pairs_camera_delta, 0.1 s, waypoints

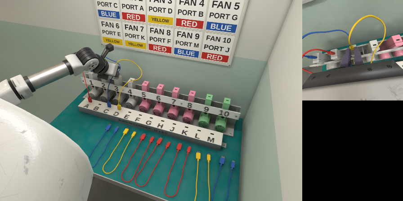R -167 -123 937, 27 11 96, 93 23 -29, 12. Base. Camera 691, -1 -76 -65

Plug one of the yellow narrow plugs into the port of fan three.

position x=+1 y=+6 z=+7 rotation rx=-0.7 ry=-0.2 rz=+0.1 grip=-12 | base forward=+0 left=+0 turn_left=+0.0
